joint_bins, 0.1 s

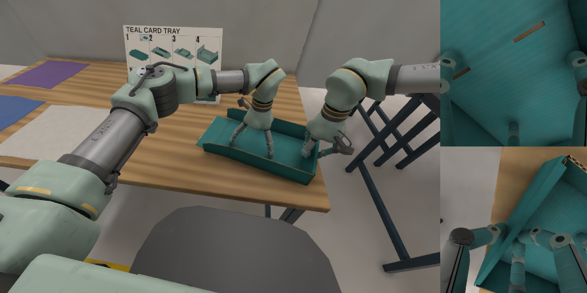R joints 117 34 -127 102 -95 80 139, 496 -208 849, 0 -4 -100, 24 97 -4, 13, tips 0 -17 145, 6 12 142, -6 12 142. L joints 91 4 -95 70 -120 104 19, 548 -27 815, 0 0 -100, 97 -26 0, 142, tips 0 82 147, 71 -41 147, -71 -41 147. Torso joints 240. Base. Head 10 48. Camera 99 14 1274, 65 12 -75, 18 -98 0

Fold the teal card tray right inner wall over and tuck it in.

129 128 128 128 129 129 127 0 128 128 128 128 128 128 128 128 128 128 128 128 128 128 128 128 239 128 127 128 128 128 128 128 128 128 128 128 128 128 128 128
